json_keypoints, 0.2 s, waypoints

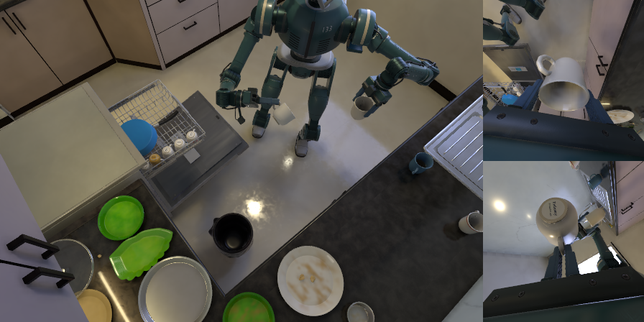R 502 -85 1165, -5 99 11, -48 7 -87, 8. L 389 262 1083, 20 -28 -94, 82 58 0, 76. Base. Camera 1240 -56 2158, -42 -9 -90, -22 98 0
{"right": {"points": [507.4, -204.3, 1152.2, 508.7, -86.0, 1176.9, 495.3, -84.1, 1152.7]}, "left": {"points": [364.4, 295.6, 1195.3, 427.9, 289.6, 1082.8, 349.2, 234.2, 1082.6]}, "base": [0.0, 0.0, 0.000]}

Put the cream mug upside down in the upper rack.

{"right": {"points": [506.8, -204.5, 1152.5, 506.2, -86.1, 1174.3, 496.5, -84.6, 1156.5]}, "left": {"points": [364.0, 295.1, 1196.4, 423.3, 286.4, 1083.9, 352.8, 236.7, 1083.6]}, "base": [-28.2, -32.8, 0.011]}
